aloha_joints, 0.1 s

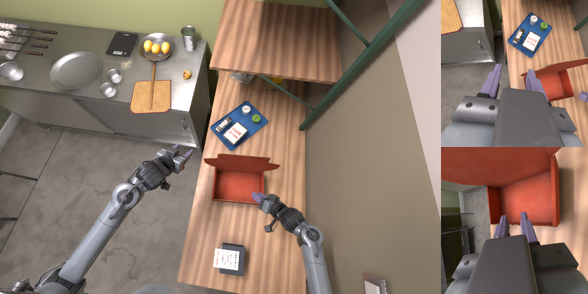R joints -21 9 0 91 -42 -26 39, 346 -144 182, 44 53 -73, 15 -84 -52, 26. L joints -17 25 -12 123 -17 -53 31, 444 194 381, 68 -18 -71, -26 -97 0, 50. Torso joints 771. Base. Camera 215 9 1078, 36 6 -93, 16 -99 0
[-0.304, 0.438, -0.210, 2.150, -0.298, -0.924, 0.542, 0.53, -0.370, 0.163, -0.001, 1.583, -0.734, -0.452, 0.677, 0.27, 0.771, 0.000, 0.000, 0.000]

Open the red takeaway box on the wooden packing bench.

[-0.303, 0.438, -0.210, 2.150, -0.299, -0.924, 0.543, 0.53, -0.370, 0.161, -0.002, 1.585, -0.731, -0.454, 0.677, 0.27, 0.771, 0.000, 0.000, 0.000]
